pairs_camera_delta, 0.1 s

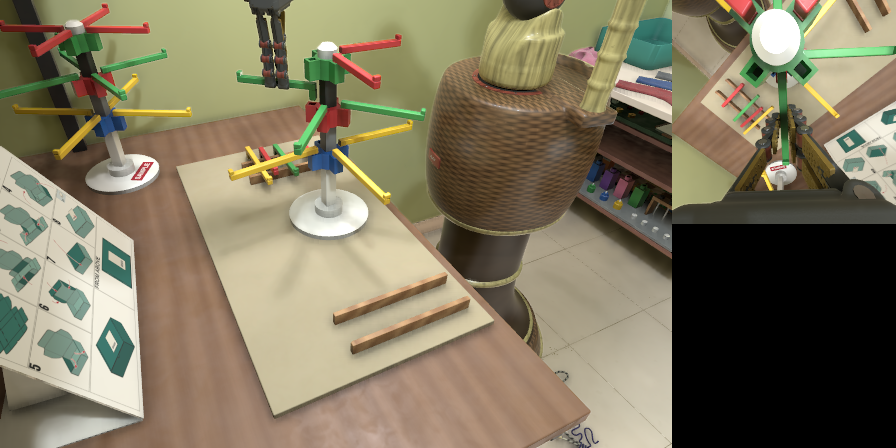R -106 -275 853, 0 78 62, -26 60 -76, 11. Base. Camera 634, 0 -78 -62

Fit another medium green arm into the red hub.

position x=-1 y=+1 z=+4 rotation rx=+0.1 ry=-0.3 rz=+0.0 grip=-11
